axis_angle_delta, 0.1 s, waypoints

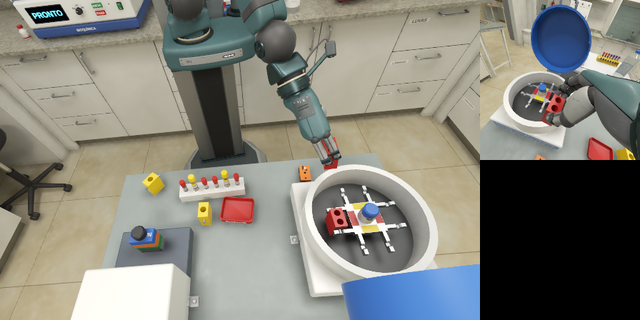R 597 270 258, 7 48 -88, 99 -16 -1, 39, tips 16 19 124, 24 74 125, 6 74 125. Base. Camera 900 64 669, -60 2 -80, 15 99 -8

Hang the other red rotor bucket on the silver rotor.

position: 6.0 6.2 2.0; rotation: 0.13 -0.15 -0.98 1.9; gripper: 2.4; thumb: 0.0 1.2 -0.2; index: -0.1 -0.6 -0.1; middle: 0.0 -0.6 -0.1
base: 0.0 0.0 0.0
